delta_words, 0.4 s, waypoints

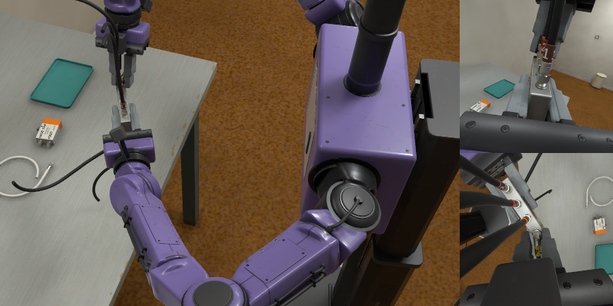R -185 894 909, -7 96 -27, -98 -1 21, 18. L -180 940 857, -20 0 98, 98 0 20, 24. Camera 2049, 3 78 63, 100 -4 0

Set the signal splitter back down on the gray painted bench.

R left 8 near 4 tipaway 1 ccw 47 tipright 1 L right 1 up 1 near 1 tipaway 0 close 24
